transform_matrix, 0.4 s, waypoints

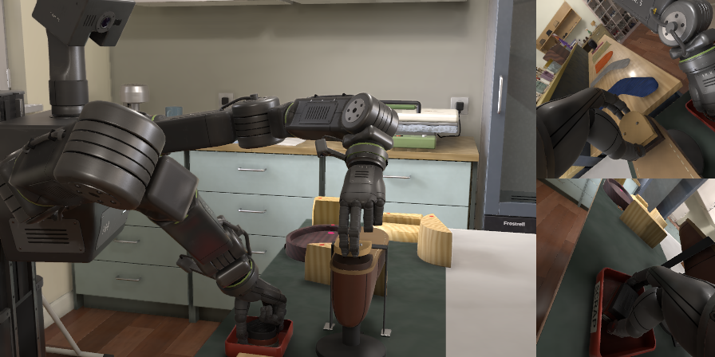R 389 -135 876, 2 0 -100, 64 77 1, 49, tips 13 9 105, 20 71 106, 5 71 105, -8 34 48, -18 34 43. L 533 -169 1044, 1 -2 -100, 20 98 -2, 50, tips 13 -6 105, 19 -69 105, 5 -68 106, -8 -36 47, -18 -35 43. Base. Camera 462 -1117 1329, -6 98 -19, 100 6 0
right matrix: -0.770 0.638 0.016 0.389 0.638 0.770 -0.001 -0.135 -0.013 0.009 -1.000 0.876; gripper: 0.049; thumb: 0.013 0.009 0.105; index: 0.020 0.071 0.106; middle: 0.005 0.071 0.105; ring: -0.008 0.034 0.048; little: -0.018 0.034 0.043
left matrix: -0.980 0.198 0.012 0.533 0.197 0.980 -0.018 -0.169 -0.015 -0.015 -1.000 1.044; gripper: 0.050; thumb: 0.013 -0.006 0.105; index: 0.019 -0.069 0.105; middle: 0.005 -0.068 0.106; ring: -0.008 -0.036 0.047; little: -0.018 -0.035 0.043
base: 0.000 0.000 0.000

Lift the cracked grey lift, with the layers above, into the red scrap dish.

right matrix: -0.770 0.638 0.016 0.389 0.638 0.770 0.004 -0.135 -0.010 0.013 -1.000 0.877; gripper: 0.058; thumb: 0.013 0.002 0.104; index: 0.020 0.077 0.105; middle: 0.005 0.077 0.105; ring: -0.008 0.034 0.049; little: -0.018 0.034 0.044
left matrix: -0.980 0.198 0.012 0.533 0.197 0.980 -0.018 -0.169 -0.016 -0.016 -1.000 1.031; gripper: 0.035; thumb: 0.014 -0.029 0.102; index: 0.018 -0.057 0.103; middle: 0.005 -0.057 0.103; ring: -0.008 -0.035 0.048
